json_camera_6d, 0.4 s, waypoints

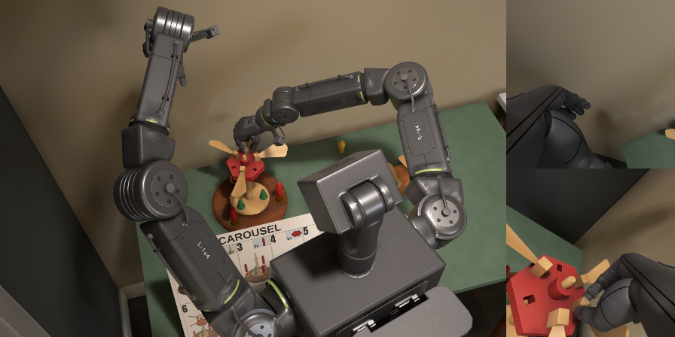R -18 -53 1557, 1 56 83, -99 -9 7, 2, tips 14 28 104, 14 47 106, 6 38 52, -8 37 47, -18 35 43. L -167 -212 1226, 6 59 80, 48 69 -54, 81, tips 13 10 103, 18 -89 104, 3 -90 105, -11 -90 102, -24 -88 86. Base. Camera 1439, -6 -59 -80
{"right": {"position": [-0.018, -0.053, 1.557], "rotation": [-0.115, 0.825, -0.553, -0.993, -0.090, 0.072], "gripper": 0.002, "thumb": [0.014, 0.028, 0.104], "index": [0.014, 0.047, 0.106], "middle": [0.006, 0.038, 0.052], "ring": [-0.008, 0.037, 0.047], "little": [-0.018, 0.035, 0.043]}, "left": {"position": [-0.167, -0.212, 1.226], "rotation": [0.875, -0.420, 0.242, 0.480, 0.689, -0.543], "gripper": 0.081, "thumb": [0.013, 0.010, 0.103], "index": [0.018, -0.089, 0.104], "middle": [0.003, -0.090, 0.105], "ring": [-0.011, -0.090, 0.102], "little": [-0.024, -0.088, 0.086]}, "base": [0.000, 0.000, 0.000]}

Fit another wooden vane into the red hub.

{"right": {"position": [-0.034, -0.051, 1.557], "rotation": [0.333, 0.765, -0.551, -0.943, 0.265, -0.202], "gripper": 0.001, "thumb": [0.016, 0.047, 0.097], "index": [0.017, 0.027, 0.097], "middle": [0.006, 0.038, 0.052], "ring": [-0.009, 0.036, 0.047], "little": [-0.018, 0.035, 0.043]}, "left": {"position": [-0.167, -0.212, 1.226], "rotation": [0.875, -0.420, 0.241, 0.480, 0.688, -0.544], "gripper": 0.081, "thumb": [0.013, 0.010, 0.103], "index": [0.018, -0.089, 0.104], "middle": [0.003, -0.090, 0.105], "ring": [-0.011, -0.090, 0.102], "little": [-0.024, -0.088, 0.086]}, "base": [0.000, 0.000, 0.000]}
